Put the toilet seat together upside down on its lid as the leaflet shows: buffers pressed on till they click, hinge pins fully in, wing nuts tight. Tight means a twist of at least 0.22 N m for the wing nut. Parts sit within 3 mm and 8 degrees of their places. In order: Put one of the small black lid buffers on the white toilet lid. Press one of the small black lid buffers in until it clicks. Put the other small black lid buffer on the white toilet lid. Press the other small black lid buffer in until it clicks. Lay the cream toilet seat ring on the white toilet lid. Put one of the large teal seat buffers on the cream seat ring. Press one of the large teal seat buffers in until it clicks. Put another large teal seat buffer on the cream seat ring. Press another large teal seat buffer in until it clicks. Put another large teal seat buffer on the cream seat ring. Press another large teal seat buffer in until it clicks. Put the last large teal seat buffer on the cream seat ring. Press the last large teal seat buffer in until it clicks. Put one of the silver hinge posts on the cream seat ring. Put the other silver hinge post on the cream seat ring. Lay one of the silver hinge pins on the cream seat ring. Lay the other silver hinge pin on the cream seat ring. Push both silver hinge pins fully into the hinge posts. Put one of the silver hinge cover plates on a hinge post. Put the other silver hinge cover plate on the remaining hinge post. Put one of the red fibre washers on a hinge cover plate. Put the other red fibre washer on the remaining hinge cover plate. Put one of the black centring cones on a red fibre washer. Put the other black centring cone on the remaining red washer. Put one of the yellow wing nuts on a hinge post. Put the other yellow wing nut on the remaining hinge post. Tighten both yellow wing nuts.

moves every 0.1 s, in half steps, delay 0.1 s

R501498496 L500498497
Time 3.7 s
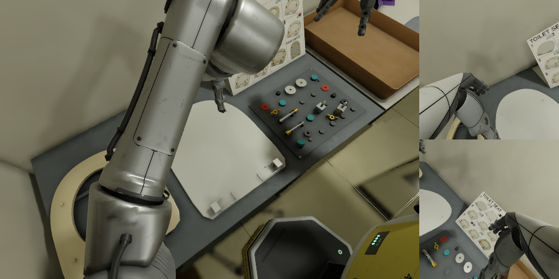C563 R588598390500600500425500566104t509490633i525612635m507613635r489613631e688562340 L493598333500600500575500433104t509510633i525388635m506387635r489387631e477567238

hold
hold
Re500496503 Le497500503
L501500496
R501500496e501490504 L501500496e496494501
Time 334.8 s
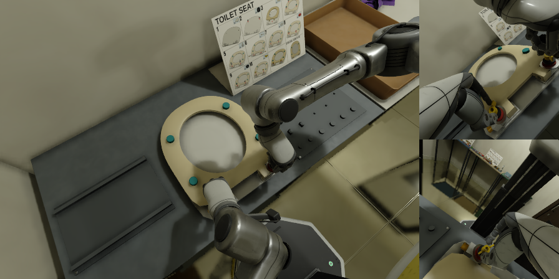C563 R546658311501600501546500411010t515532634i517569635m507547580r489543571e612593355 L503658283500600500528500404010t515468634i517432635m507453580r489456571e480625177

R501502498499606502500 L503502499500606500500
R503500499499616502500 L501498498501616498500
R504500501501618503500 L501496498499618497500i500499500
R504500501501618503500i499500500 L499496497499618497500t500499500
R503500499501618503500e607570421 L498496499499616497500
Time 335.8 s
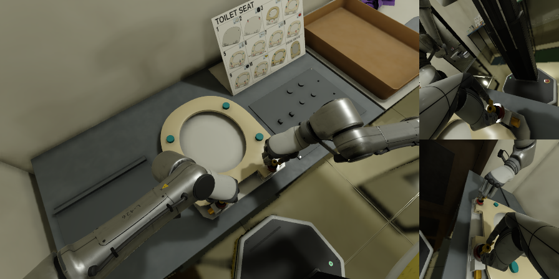C563 R546659311501600499401501511011t515531634i516569635m507547580r489543571e655630310 L503659282500600501405499531011t515468634i516429636m507453580r489456571e438572226

R501498498504618501500t500507498i501493498m500500497r500501498 L503496499497618501500
R501498498506614499500t501511497i502489497r500500497 L503496499497614501500i500502499
R502498497506604499500t501512497i502489497m500500496r500500497e419530391 L502496501498604503500t500499500i500502499
R502496497503578499500t500510497m500500497r500500497e438512445 L503496502498578503500i500502499
R501496498503550499500t500509498m500500497r500500497 L503498502499550502500
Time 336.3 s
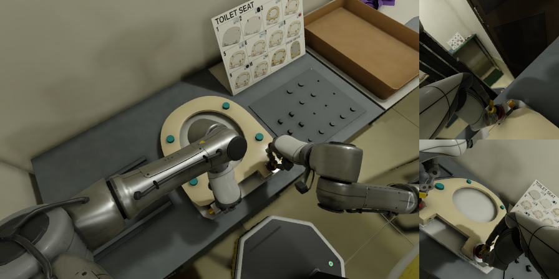C563 R546659311500600499453501588005t516535633i518565634m507547576r489544567e638642275 L503659282501600501471500596010t515468634i516431636m507453580r489456571e447572250

R501496498503524499500t500507498i500493498m500500497r500500497 L503498499499524502500t500499500i500502499
Rt500505499i500495499m500500497r500501497 L503496499499508502500
Rt500503499i500497499m500500497r500501497 L503498499
R503498499t500502500i500499500m500500497 L503498499
R503496499500496500500t499500500i500501500m500500499r500501500 L503496499500496500500i500501500
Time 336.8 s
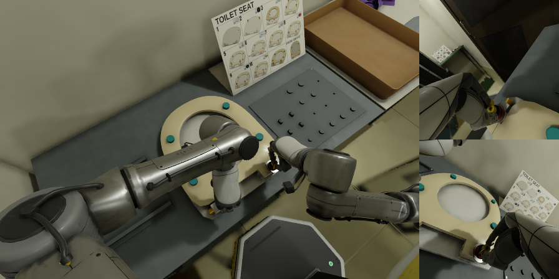C563 R546659311500600500462500593006t516535633i517565635m507548571r489545563e635642272 L503659282500600500481500598009t516468635i516432635m507453580r489456571e448572253

R502488501500474500500m500500502r500500502 L502488497500474500500
R502478501500446500500t500499500i500501500m500500504r500500503e537492569 L502478497500446500500
R503472499500416500500t500500501m500500504r500499504e560480611 L501472498500416500500i500499500
R502470501500394500500t499498501i499502501m500500503r500499506e569460647 L501472498500394500500t500501500e458484413
R502480501498384499500m500500502r500499506 L501482498500384500500e461488398
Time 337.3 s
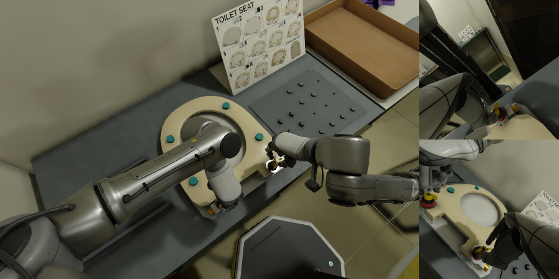C563 R546654311501600501416500555008t516533634i517568635m507547575r489544568e647638294 L503653282499600500429500570009t516467634i517432635m507453580r489456571e441569239

R503492499497406501500m500500502 L501494498501406498500e472494410
R503496499496454502500m500500502r500500501 L501498498502454497500
R503496499496488502500m500500502 L501498498501488498500
Rm500500502
Rm500500502
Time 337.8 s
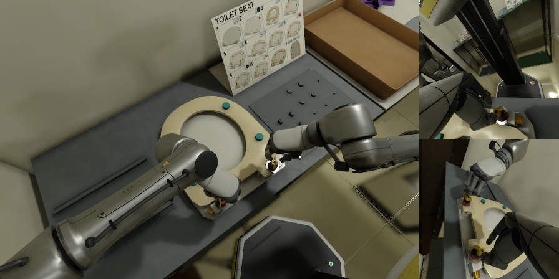C563 R546653311500600501401500515010t516532635i516569636m507547578r489544571e654629312 L503653282500600500406500534010t515468634i517432635m507453580r489456571e437568228

R501498498500496500500m500500502 L501498498500496500500
R501498498500488500500 L501498498500486500500
R501498498499468502500 L501498498502468501500
R501500498499430502500 L501500498502430501500
R501500498500398500500 L501500498502398501500
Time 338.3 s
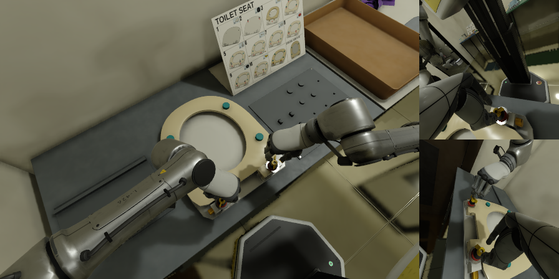C563 R546653311500600501401500486010t516532635i516569636m507547580r489544571e655622324 L503653282499600499400499505010t515468634i517432635m507453580r489456571e436569220

R503498499498388499500e461386643 L501500498503388499500
R502496501496388499500 L502498497504388498500
R500494500496386499500e411410594 L505496496504386498500e548606370
R500494500498384499500 L505498496504384501500
R501494498498384499500 L502500497505382503500
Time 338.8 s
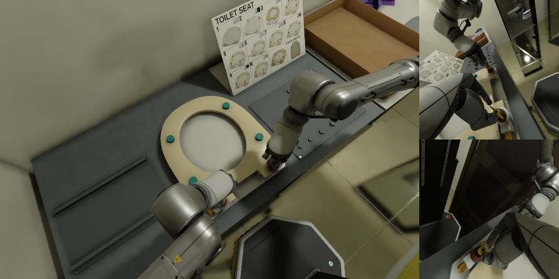C563 R546653311499600502465501406010t516532635i516569636m507547580r489543571e637596353 L503653282500600498447498415010t515468634i517432635m507453580r489456571e444589189

R503496499497384498500 L501498498505382503500
R503496499498388496500 L502498501503388502500
R500500500499398497500 L502504501502398504500
R500516500499426497500 L501518498501424506500
R503530499499460497500 L504530498499458504500
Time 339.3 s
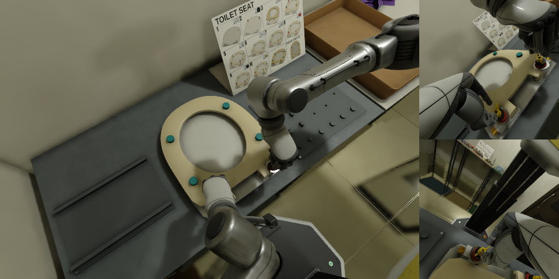C563 R546654311499600499556500417010t516532635i516569636m507547580r489543571e610589357 L503654282501600500539500408010t515468634i517432635m507453580r489456571e476623181

R503528499501508498500 L504528498501508503500
R501518498501550498500 L503518499501552503500e431446487
R501508498501586498500 L503508499501586503500e383402498
R501502498502608501500 L503502499500608500500
R504500501501616503500 L501498498499616497500
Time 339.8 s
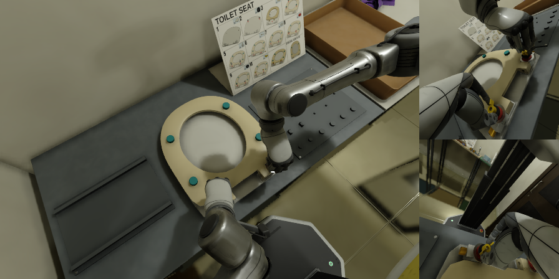C563 R546659311501600500506500400010t515532635i516569636m507547580r489543571e624595355 L504659282498600500487500401010t515469635i516431635m507453580r489456571e458607181

R504498501501616503500e624544464 L501498498499616497500
R503498499501612503500i500500499 L498496499499612497500
R503498499501608503500 L497494498498608496500t500499499e427352639
R503498499499606504500e586580406 L497494501497604498500
R504498498502604504500t500501499 L497494501498602499500e483410641
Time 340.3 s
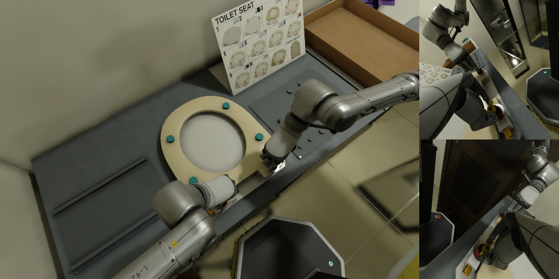C563 R546659311502600500423501437010t515532635i517569635m507547580r489543571e647605344 L503660282499600501412499453010t515468634i516430635m507453580r489456571e437576203

R502498497503606502500 L500494500497606498500t500499500
R499498497503614502500 L504494498496614499500
R501498498503618502500 L503494499496618499500i500501500
R501498498504618501500 L503496499496618499500
R501496498504616501500 L503496499497614501500e545500611
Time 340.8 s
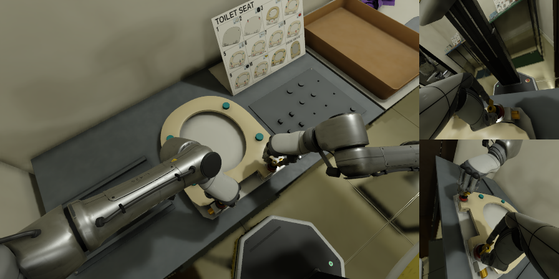C563 R546659311500600498411501545010t515532634i517569635m507547580r489543571e651636295 L503659282500600501421499562010t516468634i516430636m507453580r489456571e440564241

R502496497504612498500e413542361 L503496499496610502500
R502496497504590498500e425522422 L502496501498590503500
R501496498504560498500 L502496501498562503500i500502500
R501492498503516499500 L503490499499516502500t500499501
R503482499503470499500t500502500i499499501 L504480498499470502500
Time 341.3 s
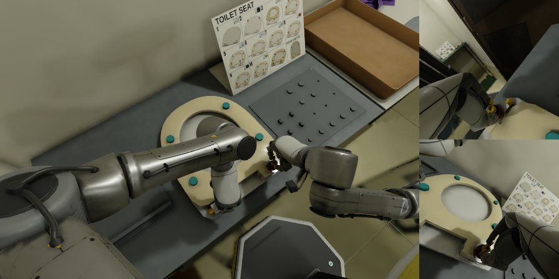C563 R546659311500600499459501591011t515531634i517569635m507547580r489543571e637642274 L503659282500600500477500597010t516468634i516430636m507453580r489456571e448563257

R503472499501430498500 L504474498499430502500
R502470501500402500500 L503472499500402500500e457484422
R500476500499386502500t500499500i500500499 L501478498501388498500t500501499i500499499e455484403
R501486498499382502500e562430664 L501488498501384498500e459488394
R503494499497382501500e544412666 L501496498501382498500i500499500e466494390
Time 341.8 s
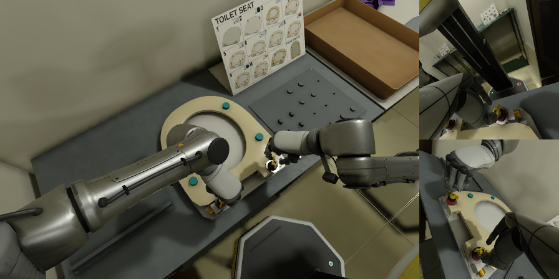C563 R546653311501600501403501523009t516532634i516568635m507547580r489543571e652632307 L503653282498600500409499541009t516468634i516432635m507453580r489456571e437559236

R503496499497382501500 L499500497503382499500
R503494499496388502500 L499500497504388498500
R502494501494398501500 L502498497505396496500
R502496501496400499500e441410605 L505496496504400498500
R501496498496398499500 L506498495504400498500
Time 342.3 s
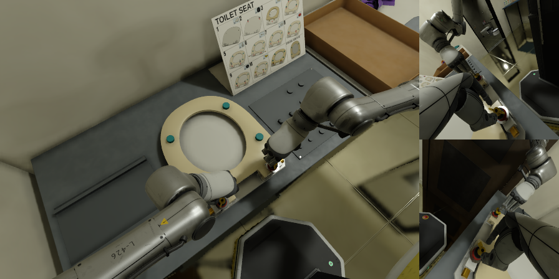C563 R546653311500600502431501428010t516532634i516569635m507547580r489543571e647605345 L503653283499600498418498443010t515468634i517431635m507453580r489456571e435568206

R501496498496396499500 L503498495504394501500
R502494501497390498500e389450545 L501498498506388502500
R502494501498386499500 L500500500505384503500
R500496500498388499500 L501500498503388502500
R501500498499396497500e383462512 L503502499502396504500
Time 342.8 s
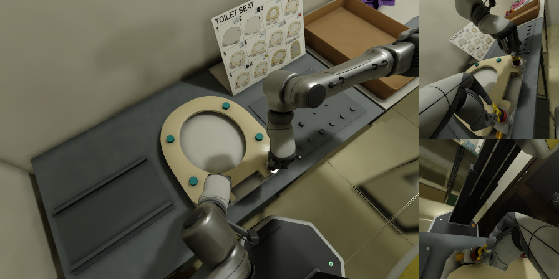C563 R546653311498600500527501404010t516532634i516569635m507547580r489543571e620592356 L503653282502600499508499400010t515468634i517431635m507453580r489456571e456606184

R501514498499422497500 L503516499501420506500
R502526501499452497500 L504528498501450506500
R503520499501476498500 L506520499501476503500
L506508499501494503500
L501500498
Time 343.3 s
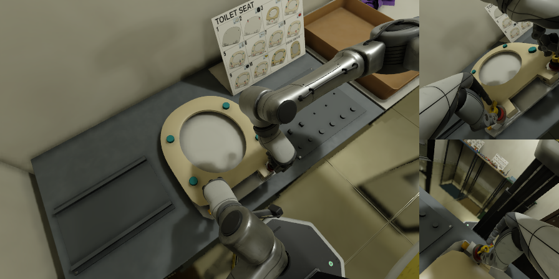C563 R546657311500600500564500423010t516532634i516569635m507547580r489543571e607590355 L503657282500600500548500412010t515468634i517431635m507453580r489456571e472621184

hold
R501500498500504500500 L502500501500504500500
R501506498500526500500 L502506501500526500500
R503512499500556500500 L500510500500554500500
R503508499500586500500 L501508498500586500500
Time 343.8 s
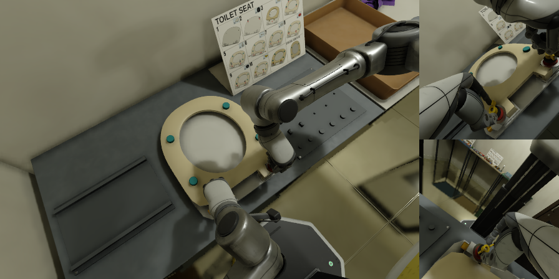C563 R546659311500600500546500411010t516532634i516569635m507547580r489543571e612592355 L503659283500600500529500404010t515468634i517431635m507453580r489456571e465616183

R503502499500606500500 L504502498500608500500e382366516
R503500499499616502500 L501498498499616497500
R503500499501616503500 L501496498499616497500t500499500
R503500499501606503500i500500501 L500496500499604497500
R503498499499596504500t500501501 L498496499498594496500
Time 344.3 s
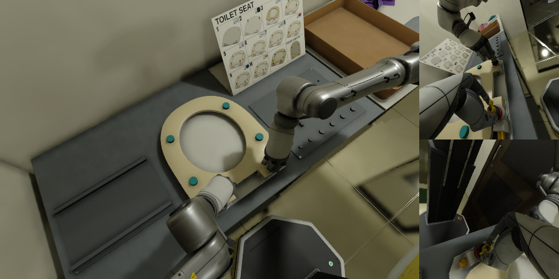C563 R546659311502600500448501415010t515532634i517569635m507547580r489543571e641601349 L504660282498600500432499426011t515469634i516431635m507453580r489456571e438579198

R504498498499588504500e580564429 L498496499498588496500t500498500
R504500498501584503500 L497494501498584496500
R501500498501582503500 L494496501497582501500i500501500e507402645
R501500498503590502500i499500499 L497496501496588502500e519474600
R502500497504604501500t500501499 L505496496496604499500
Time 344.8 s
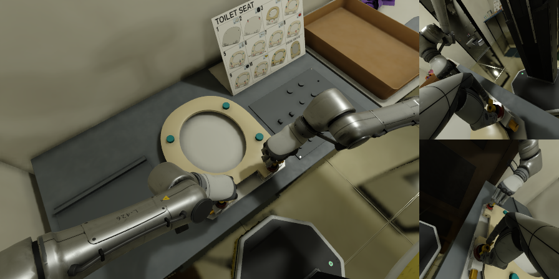C563 R546659311501600499402500480010t515532635i517569636m507547580r489543571e656621325 L502660283498600501400498499009t516467634i516430636m507453580r489456571e435554232

R501498496504614501500 L505494496496616499500
R499498497503618499500 L506494499496618499500i500502499e545512608
R501498498503616499500 L504496501497614501500
R502498497504612498500i499499500e416544353 L503498499496610502500i500502499e553500597
R503498495504592498500e426522413 L503498499498592503500i500502500
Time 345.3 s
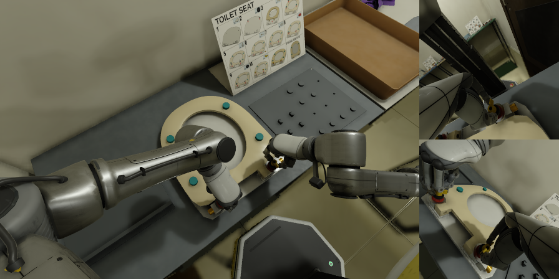C563 R546659311500600498436501577010t515532634i516570635m507547580r489543571e643641280 L503659282501600501451499587010t516468634i516431635m507453580r489456571e446556257

R502498497506564499500 L503498499498564503500
R501492498503522499500 L503492499499522502500
R501482498501474498500e513496538 L503480499499474502500
R501476498501432498500i500499500e544490574 L501472498499434502500
R502472501500402500500 L503472499500404500500
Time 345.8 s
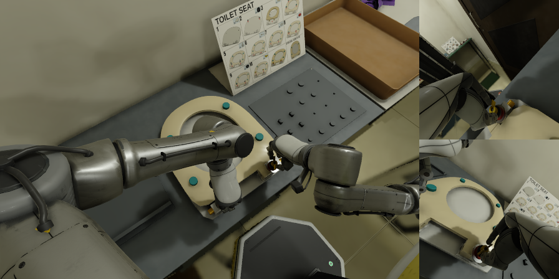C563 R546657311500600500444500583010t516532634i516569635m507547580r489543571e638642277 L503657282500600500461500592009t516467634i516432635m507453580r489456571e448555261

R500476500500388500500 L503478499501388498500t500501500i500499500e451484408
R501486498499384502500i500501500 L501488498501384498500e454482401
R503492499496388502500 L499496497501388498500e461488401
R503494499496398502500 L499500497501396498500
R503496499496404502500 L499500497503404499500
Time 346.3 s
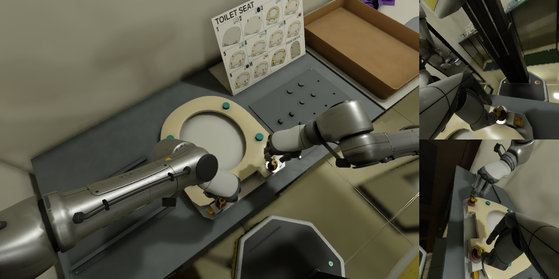C563 R546654311501600501401501486009t516533634i516569636m507547580r489543571e655623323 L503653283498600499400498505010t515468634i517431635m507453580r489456571e435550233

R503496499497408501500e478408621 L503498495504410498500e482536395
R501496498497412501500 L508496496505414496500
R499496497496412499500 L506498495504412498500
R501496498496408499500e425430575 L503500495503408499500
R502496501496402499500 L499500497504402501500
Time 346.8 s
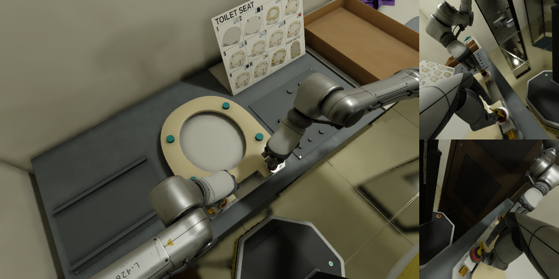C563 R546654311500600501446501416009t516533634i516569636m507547580r489543571e643601349 L503653282500600497431498428010t515468634i517431635m507453580r489456571e435571202

R501496498497394498500 L501498498506394502500
R501496498498388499500e380462530 L501500498506384502500
R501496498498388499500 L501500498503386502500
R501498498499394497500 L503500499503394502500
R500512500499420497500 L503514499502418504500
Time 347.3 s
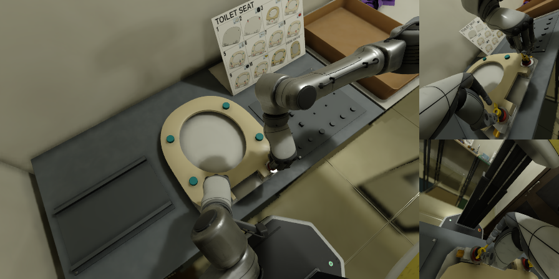C563 R546653311499600500543500410009t516533634i516569636m507547580r489543571e614591356 L503653283502600500525499403010t515468634i517431635m507453580r489456571e458609186

R502528501499452497500 L504530498501450506500
R503528499501498498500 L504528501499498504500
R502518497501542498500 L504520501501544503500
R503508499500580500500 L503510499502580501500e415406493
R503504499502606501500 L501502498500606500500e392368516
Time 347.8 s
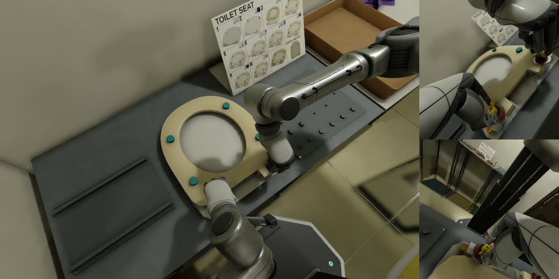C563 R546659311500600500541500409010t516532634i517569636m507547580r489543571e612593355 L503659283500600500522500402010t515469634i516431635m507453580r489456571e462613185

R503500499502614501500 L501498498498614499500t500499500
R503500499499612502500i500499500 L501498498499612497500
R503500499499602504500e607544457 L499496497499602497500
R503498499499590504500t500499500 L498496499499590497500e449374610
R503498499501584503500 L500496500498584496500
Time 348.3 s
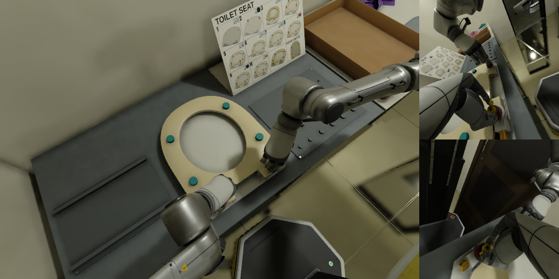C563 R546659311501600500438500421010t515532634i517569636m507547580r489543571e644605346 L504660282498600501424499435010t515468634i516430636m507453580r489456571e436572205

R502498497501580503500 L500496500498578496500e484370654
R504498498501574503500t500501500i499499499 L497496501498572499500
R504498498502572504500e535572403 L497496501497570501500e518432619
R501498498503584502500 L500496500496584502500e521492580
R501498496503604499500 L507494497497606501500
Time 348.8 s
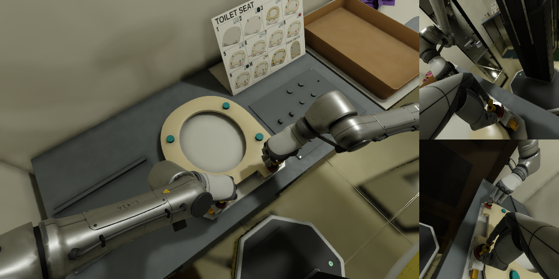C563 R546660311500600499401500484010t515532634i516569635m507547580r489543571e656623321 L503660283499600501400499503010t516468634i516430636m507453580r489456571e436551236

R501498496503616499500 L505496496497616501500e538520594
R501498498504618501500 L504496498497618501500i500502500
R501498498504614501500i499499500 L504496501496616502500e552508601
R502498497504610498500e418534386 L504498501496610502500e557500597
R502498497504588498500t500502500e432514446 L502498501496586502500t500499499i500502499
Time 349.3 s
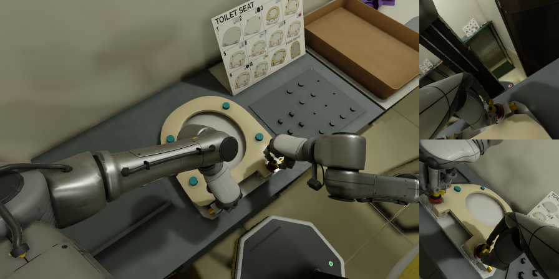C563 R546660311500600498439501579011t515531634i516569635m507547580r489543571e642641278 L503660282501600501455499589010t515468634i516430636m507453580r489456571e448554260

R501498498503556499500 L502498501498556503500
R501498498503530499500 L503498499499532502500
hold
hold
hold
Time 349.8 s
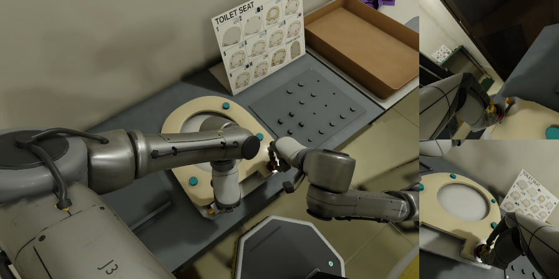C563 R546659311500600500463500593010t515532635i516569635m507547580r489543571e636642273 L503660282500600500481500598010t515468634i516431635m507453580r489456571e452554266

R502488501500474500500 L503486499499472502500
R502476501500442500500i499500500e541490574 L504474498502442501500
R502470501500414500500e562478615 L502470497502414501500t500499501e455480435
R502472501500394500500t500499500i500501500e569458647 L502472497501394498500t500500501i500499500e449480415
R501480498497384501500e568434666 L501482498501384498500e450484403
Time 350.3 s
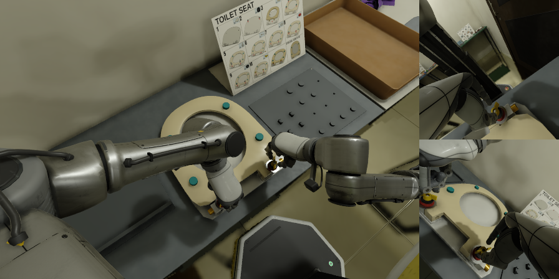C563 R546655311501600501423500564009t516533634i516569635m507547580r489543571e644640287 L503655282499600500436499577009t516467634i516432635m507453580r489456571e446551258

R502490497497384501500 L501494498501386498500e458488406
R503494499496396502500 L499498497502396497500
R503496499496410502500 L499498497502408497500e475482430
R503496499496418502500 L499500497501416498500e481490436
R503496499497422501500 L504498498502422497500e481542404
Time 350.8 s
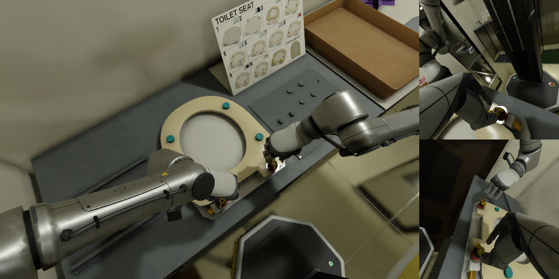C563 R546654311500600501406501465010t515532635i516569635m507547580r489543571e654614333 L503654283498600499401498484009t516468635i517431635m507453580r489456571e435546232

R501496498497424501500 L508496496504426498500
R499496497496424499500 L505498493504426498500
R501496498497418498500e432434565 L502498494504418498500
R502496501498412499500 L501500496504410501500
R500496500498402499500 L501500498503400502500
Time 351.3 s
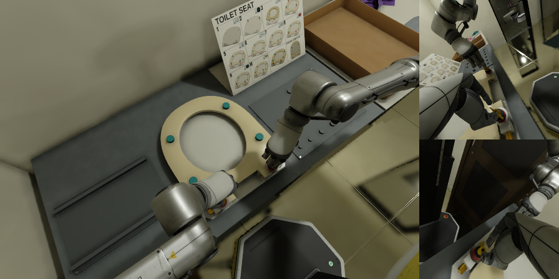C563 R546654311500600501456501410010t515532635i516569635m507547580r489543571e639596353 L504653282500600498439499421009t516468635i517431635m507453580r489456571e436574199

R501496498497390498500 L502500501503390502500
R501496498497388498500 L500500500505386503500
R501496498499390497500 L498500499505388503500
R501506498501408498500 L501506498503406502500
R501522498499436497500 L504524498501436503500e574584512
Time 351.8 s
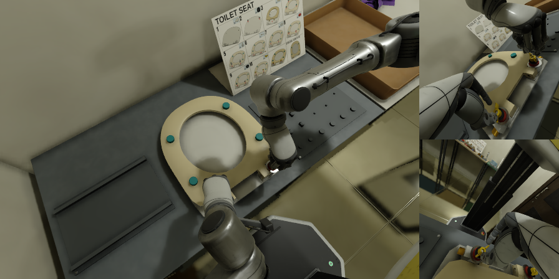C563 R546654311499600500550501414010t515532635i516569635m507547580r489543571e611588358 L503654282502600500533499406009t516468635i517431635m507453580r489456571e460611186

R503530499499478497500 L506532499499478504500e530532506
R503524499501526498500 L503524499499526504500e479476495
R503514499500568500500 L503514499501568503500e434426491
R501504498502596501500 L504506498500596500500e407386504
R503500499502610501500 L501498498500610500500
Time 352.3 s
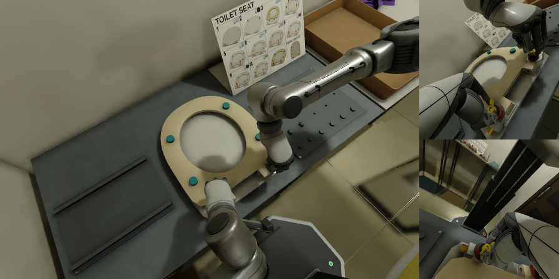C563 R546660311500600500529500404010t515532635i517570635m507547580r489543571e614591356 L503660282499600499510500401010t515468635i516431635m507453580r489456571e457608186

R503500499499614502500i500499500e622538477 L501496498499614497500
R503498499498608503500 L501496498499608497500
R503498499499596504500 L498496499499594497500t500500499e445372605
R503498499501588503500 L498496499498586496500e464384616
R504498498501582503500t500501499i499499500e570562429 L500496500498582496500i500500501e480382639
